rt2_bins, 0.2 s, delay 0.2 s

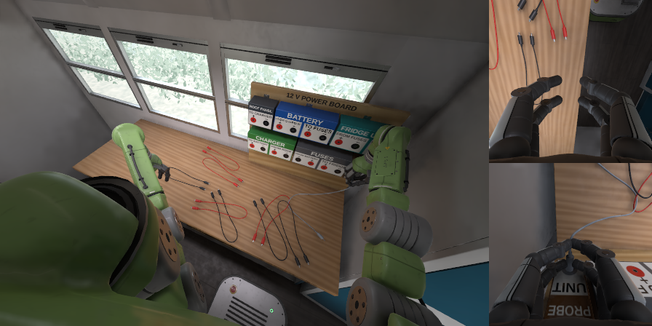R 666 -232 216, 5 0 -100, -6 100 0, 0, tips 18 -3 146, 18 6 148, -18 9 145, -18 -12 145. L 323 526 223, 1 0 -100, -100 -2 -1, 26, tips 18 21 147, 18 -21 147, -18 -21 147, -18 21 147. Base. Camera 99 33 821, 59 26 -76, 40 -92 0

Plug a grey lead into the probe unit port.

0 128 128 128 128 128 128 255 128 128 128 128 128 128 128 128 128 128 128 128 128 128 128 128 128 128 203 128 128 128 128 128 128 128 128 128 128 128 128 128 128 128
